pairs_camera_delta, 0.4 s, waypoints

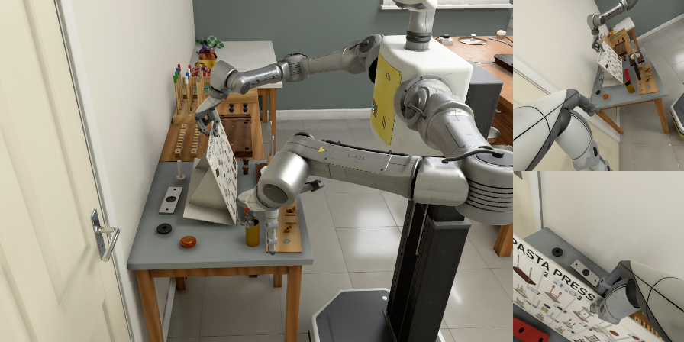R -162 -137 1658, 27 82 51, -96 25 12, 0, tips 18 44 133, 26 57 136, 7 57 135, -11 46 60. L 8 140 1006, 1 86 51, 53 43 -73, 104, tips 9 9 133, 25 -111 135, 7 -112 135, -11 -43 71. Base. Camera 1007, 0 -86 -51

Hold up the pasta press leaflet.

R: position x=+13 y=-18 z=-10 rotation rx=-0.5 ry=-1.0 rz=+1.8 thumb thumb_x=+7 thumb_y=+48 thumb_z=-33 index index_x=-8 index_y=-28 index_z=-16 middle middle_x=-2 middle_y=-24 middle_z=-16 ring ring_x=+0 ring_y=+0 ring_z=+0 | L: position x=+0 y=+0 z=+0 rotation rx=-0.1 ry=-0.2 rz=-0.2 grip=-1 thumb thumb_x=+0 thumb_y=+0 thumb_z=+0 index index_x=+0 index_y=+0 index_z=+0 middle middle_x=+0 middle_y=+0 middle_z=+0 ring ring_x=+0 ring_y=-1 ring_z=-1 | base forward=+0 left=+0 turn_left=+0.0
